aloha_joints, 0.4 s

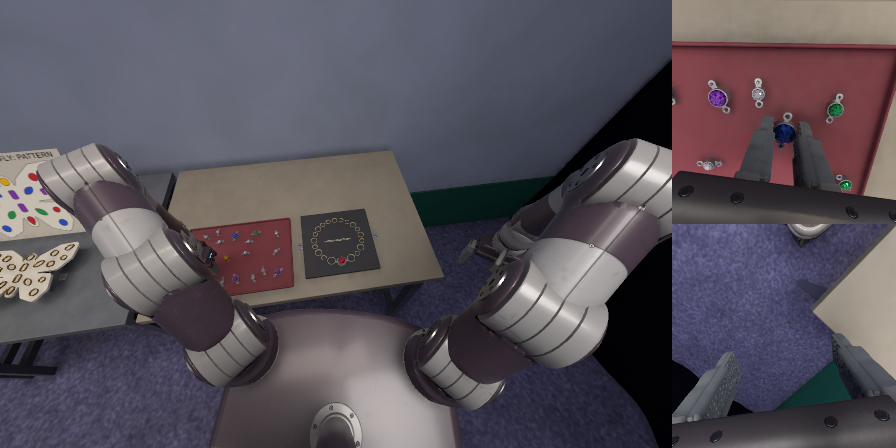R joints 37 19 25 111 0 26 -12, 326 -390 138, 0 0 -100, 43 91 0, 94. L joints 47 36 22 109 0 13 -44, 292 436 49, -1 0 -100, -5 100 0, 23. Torso joints 745. Base. Camera 12 6 788, 55 4 -83, 7 -100 0
[0.816, 0.636, 0.381, 1.907, -0.008, 0.221, -0.759, 0.25, 0.651, 0.325, 0.434, 1.933, 0.005, 0.454, -0.216, 1.00, 0.745, 0.000, 0.000, 0.000]

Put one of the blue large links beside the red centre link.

[0.559, 0.525, 0.434, 2.062, 0.000, 0.127, -0.704, 0.19, 0.651, 0.325, 0.434, 1.932, 0.006, 0.455, -0.217, 1.00, 0.745, 0.000, 0.000, 0.000]
